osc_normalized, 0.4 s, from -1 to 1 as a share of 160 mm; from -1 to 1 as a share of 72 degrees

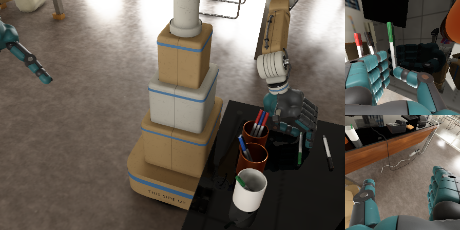R 593 -314 247, 54 55 -64, 78 -61 13, 156, tips 0 -96 181, 43 93 184, 14 93 184, -14 93 184, -43 93 184. L 261 467 9, 3 44 -90, -4 -90 -44, 16, tips 0 -11 166, 43 -53 184, 14 -53 184, -14 -53 184, -43 -53 184. Camera 1067 342 744, -69 -26 -68, -35 94 0

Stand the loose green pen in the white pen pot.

[0.000, 0.000, 0.000, 0.000, 0.000, 0.000, -1.00, 0.000, 0.000, 0.000, 0.000, 0.000, 0.000, 0.000, 0.000, 0.000, 0.000, 0.000, 0.000, 0.000, 0.000, 0.000, 0.004, -0.002, -0.027, 0.001, 0.002, -0.003, 0.80, 0.000, 0.000, 0.000, 0.000, 0.000, 0.000, 0.000, 0.000, 0.000, 0.000, 0.000, 0.000, 0.000, 0.000, 0.000]
